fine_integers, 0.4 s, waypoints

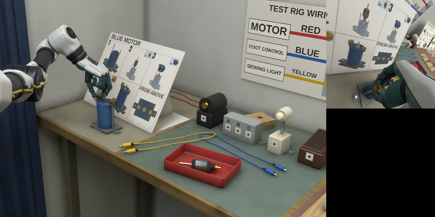R 670 -269 979, 0 0 -100, 12 -99 0, 12, tips 14 32 124, 24 60 126, 5 59 124, -10 41 58, -21 40 52. Base. Camera -664 -590 1477, 92 7 -38, 8 -100 2
66966,-26856,97896,-31331,-1811,-30,1181,1416,3244,12432,2362,5963,12552,535,5888,12433,-977,4068,5780,-2135,4046,5244,0,0,0

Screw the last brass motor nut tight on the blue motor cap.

67051,-26913,97952,-31245,-2959,1,2026,1479,2805,12444,2374,6442,12585,533,6344,12459,-999,4044,5908,-2122,4044,5299,15,-19,-2
